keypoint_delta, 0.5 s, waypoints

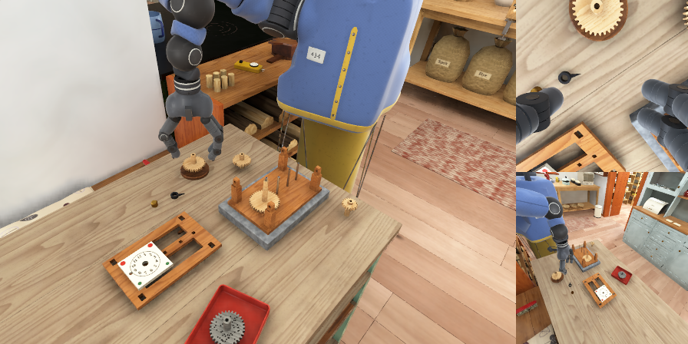R -151 541 706, -1 100 -2, 99 1 11, 73, tips 0 -49 177, 15 47 178, -15 47 178. Base. Camera 687, 2 65 76, 100 -4 0

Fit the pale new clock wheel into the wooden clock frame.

R474523585498501524507499482t500501500i500500500
